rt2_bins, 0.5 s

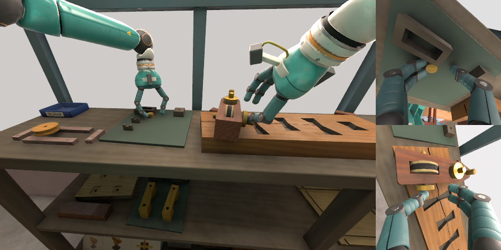R 520 85 112, 42 48 -77, 79 23 57, 37, tips 0 -28 145, 12 26 146, -12 26 146. L 511 418 28, -11 -18 -98, 83 -55 1, 45, tips 0 32 146, 12 -31 146, -12 -30 147. Base. Head 33 28. Camera 184 50 224, 74 48 -47, 54 -84 0

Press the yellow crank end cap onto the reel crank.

0 128 128 128 128 128 128 180 128 128 128 128 128 128 128 128 128 121 133 128 128 128 128 199 128 121 128 128 135 128 128 135 128 128 128 128 128 128
